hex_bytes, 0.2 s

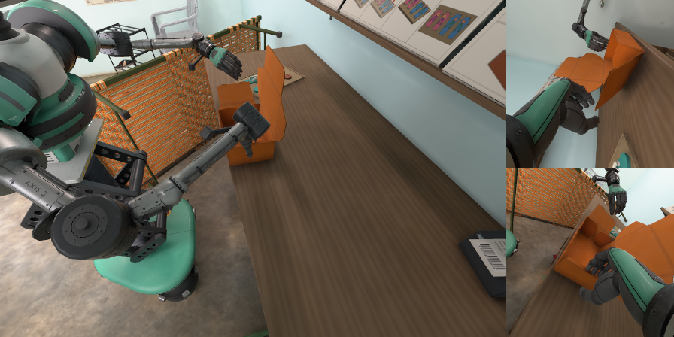R -35 473 506, 6 99 10, -17 -9 98, 38, tips 15 20 124, 21 73 125, 4 73 125, -12 73 121, -27 75 109. L -90 446 913, 76 63 -17, -16 43 89, 26, tips 15 -26 124, 21 -67 125, 4 -67 125, -12 -68 122, -28 -70 109. Base. Camera 1369, -3 75 66, 100 4 0

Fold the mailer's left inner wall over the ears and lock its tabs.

8017FC7FC8008008009BA8008008008008008008008008008008008008008008008988627FC9449C6658BB3800800800800800800800800800800800800800800800800800800
